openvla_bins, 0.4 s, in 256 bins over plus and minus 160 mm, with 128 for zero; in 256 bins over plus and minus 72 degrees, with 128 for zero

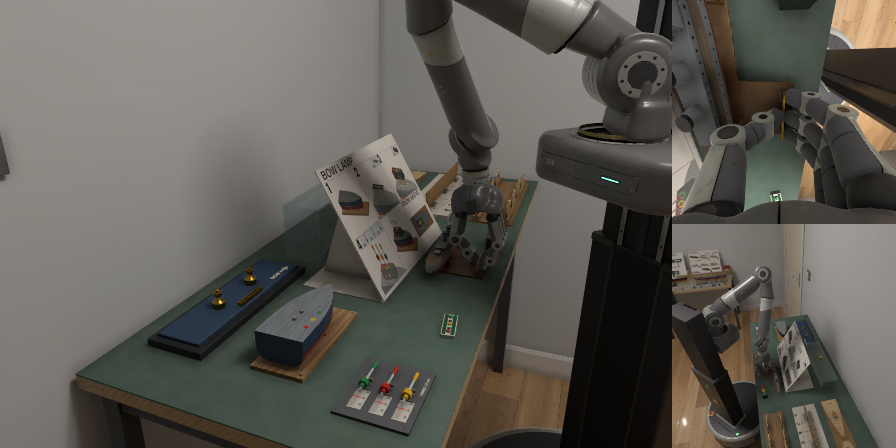R 328 74 1207, 13 94 30, 90 2 -45, 0, tips 0 -13 176, 30 8 179, 0 10 178, -30 10 178. Base. Camera 1334, -2 -94 -35

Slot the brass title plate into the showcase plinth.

126 115 122 128 128 128 0 128 132 127 128 126 128 128 127 128 128 127 128 128 128 128
